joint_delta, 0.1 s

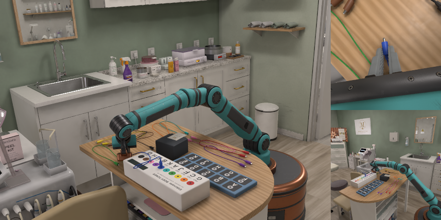R joints 6 42 54 -28 102 -57, 963 -190 22, -36 -42 -84, -76 64 0, 11. Base. Camera 1858 1048 740, -65 -69 -32, -71 70 -6

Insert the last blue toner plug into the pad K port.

R500500461495535481489 B500500500
